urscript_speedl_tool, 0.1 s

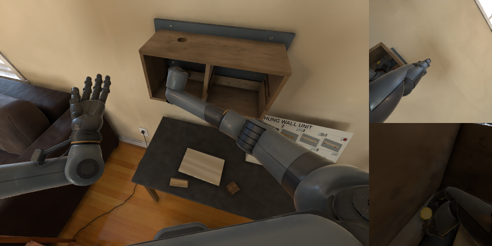R 0 459 682, 58 33 75, -81 29 50, 20, tips 17 21 123, 26 70 125, 6 44 75, -13 40 67. L -265 217 314, -4 -90 43, 8 -44 -90, 28, tips 58 -103 74, 33 -143 97, 6 -153 101, -22 -144 97. Base. Head -9 52. Camera 870, 0 78 62, 100 0 0

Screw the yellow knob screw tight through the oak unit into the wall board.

speedl(in_tool([-0.002, -0.004, 0.003, 0.14, -0.06, -0.29]), a=5) # right
rq_move(197) # right
set_thumb([0.000, 0.000, 0.000]) # right
set_index([0.000, 0.000, 0.000]) # right
set_middle([0.000, 0.000, 0.000]) # right
set_ring([0.000, 0.000, 0.000]) # right
speedl(in_tool([0.000, 0.000, 0.000, 0.00, 0.00, 0.00]), a=5) # left
rq_move(180) # left
set_thumb([0.000, 0.000, 0.000]) # left
set_index([0.000, 0.000, 0.000]) # left
set_middle([0.000, 0.000, 0.000]) # left
set_ring([0.000, 0.000, 0.000]) # left
set_base([0.000, 0.000, 0.00])
set_head([0.00, 0.00])
